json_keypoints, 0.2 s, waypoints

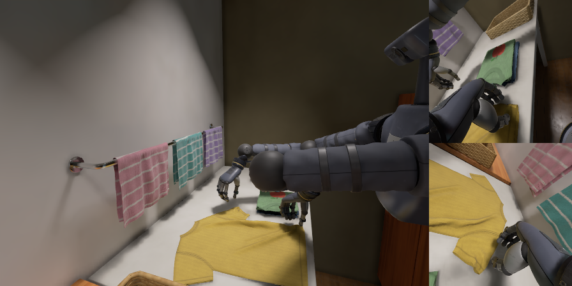R 640 -159 73, 0 0 -100, 50 86 0, 31, tips 14 24 124, 21 70 125, 4 70 125, -12 71 122, -28 72 109. L 355 -127 40, 0 0 -100, -67 74 0, 33, tips 15 -23 124, 21 -71 125, 4 -71 125, -12 -71 121, -28 -73 109. Base. Camera 313 712 492, 41 -89 -18, -91 -41 -3
{"right": {"points": [639.9, -159.1, 192.7, 627.0, -181.3, 72.7, 652.8, -137.0, 72.7], "thumb": [14.4, 23.6, 124.0], "index": [21.1, 69.9, 125.2], "middle": [3.6, 69.9, 125.0], "ring": [-12.2, 70.7, 121.7], "little": [-27.7, 72.3, 109.3]}, "left": {"points": [355.1, -127.3, 160.4, 337.2, -107.1, 40.5, 373.1, -146.7, 40.4], "thumb": [15.2, -22.8, 124.2], "index": [20.8, -71.2, 125.3], "middle": [4.2, -71.3, 125.3], "ring": [-12.4, -71.5, 121.4], "little": [-27.7, -73.2, 109.2]}, "base": [0.0, 0.0, 0.000]}

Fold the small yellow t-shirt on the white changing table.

{"right": {"points": [639.9, -159.1, 192.8, 627.0, -181.5, 72.8, 652.8, -136.9, 72.8], "thumb": [14.6, 23.9, 124.1], "index": [21.1, 69.8, 125.1], "middle": [3.6, 69.5, 124.9], "ring": [-12.2, 70.1, 121.6], "little": [-27.6, 72.5, 109.3]}, "left": {"points": [356.3, -127.4, 163.4, 341.3, -104.4, 43.4, 371.5, -149.8, 43.3], "thumb": [15.2, -22.1, 124.3], "index": [20.8, -71.5, 125.3], "middle": [4.2, -71.5, 125.3], "ring": [-12.3, -72.2, 121.3], "little": [-27.6, -73.8, 108.7]}}
